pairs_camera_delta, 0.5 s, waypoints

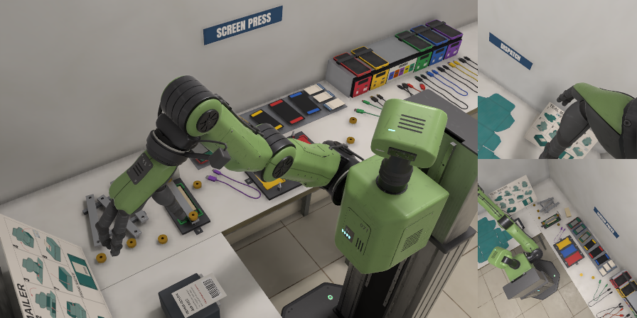R -146 112 756, 1 71 70, -85 38 -38, 96, tips 15 -12 123, 24 105 124, 6 106 125, -10 40 66. Base. Camera 1128, -1 -71 -70

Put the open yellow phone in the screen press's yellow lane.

position x=+0 y=+0 z=+0 rotation rx=+0.0 ry=+0.0 rz=+0.2 thumb thumb_x=+0 thumb_y=+0 thumb_z=+0 index index_x=-1 index_y=+0 index_z=+0 middle middle_x=+0 middle_y=+0 middle_z=+0 ring ring_x=+0 ring_y=+0 ring_z=+0 | base forward=-51 left=+1 turn_left=-0.9
